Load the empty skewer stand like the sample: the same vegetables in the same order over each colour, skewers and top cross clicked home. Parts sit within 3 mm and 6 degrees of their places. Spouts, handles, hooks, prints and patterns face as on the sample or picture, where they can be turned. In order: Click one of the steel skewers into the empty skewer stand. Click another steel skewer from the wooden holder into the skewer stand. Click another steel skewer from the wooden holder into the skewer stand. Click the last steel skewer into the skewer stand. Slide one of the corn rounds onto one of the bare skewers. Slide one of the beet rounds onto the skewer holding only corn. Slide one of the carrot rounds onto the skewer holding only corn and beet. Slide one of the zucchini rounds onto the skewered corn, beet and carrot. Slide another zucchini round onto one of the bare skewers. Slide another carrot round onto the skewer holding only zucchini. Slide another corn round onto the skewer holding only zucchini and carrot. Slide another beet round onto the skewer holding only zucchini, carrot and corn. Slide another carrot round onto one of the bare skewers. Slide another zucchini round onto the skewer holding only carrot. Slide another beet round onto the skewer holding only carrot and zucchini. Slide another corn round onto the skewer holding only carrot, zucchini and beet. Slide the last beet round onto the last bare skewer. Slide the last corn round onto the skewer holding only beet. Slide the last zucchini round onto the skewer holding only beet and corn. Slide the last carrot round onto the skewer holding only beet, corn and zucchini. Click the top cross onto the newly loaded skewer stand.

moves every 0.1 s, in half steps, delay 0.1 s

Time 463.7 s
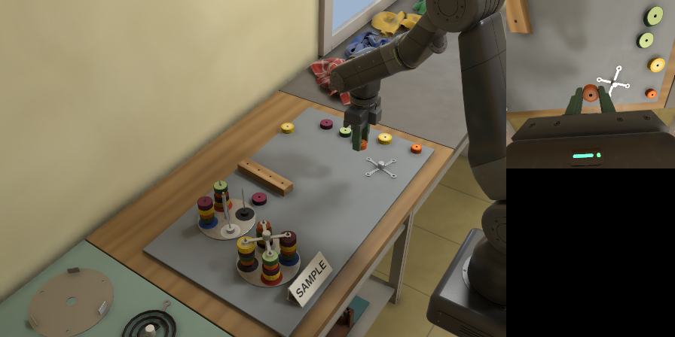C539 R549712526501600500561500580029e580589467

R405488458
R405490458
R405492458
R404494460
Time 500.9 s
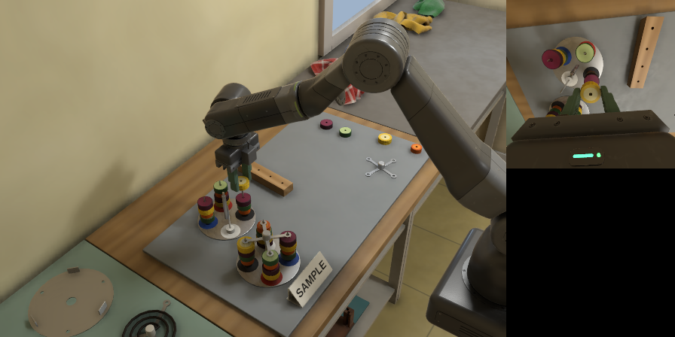C539 R474713495500600500561500579038e541607453

hold
R504498502
hold
R504498502
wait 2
R502508501
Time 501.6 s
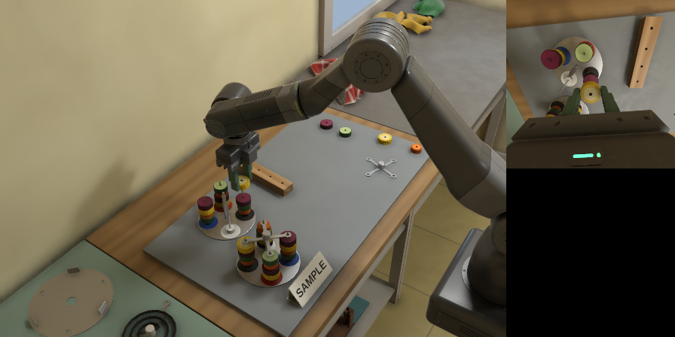C539 R474713496500600500561500579038e542607453

R502518501
R503522499
R503516499
hold
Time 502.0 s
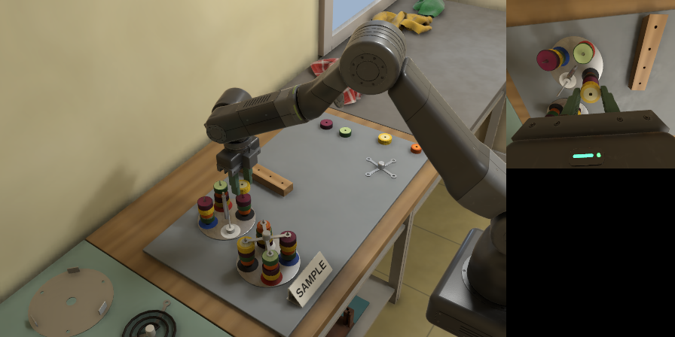C539 R474717496500600500561500579038e540608453

R503502499
hold
hold
R503500499500500500507
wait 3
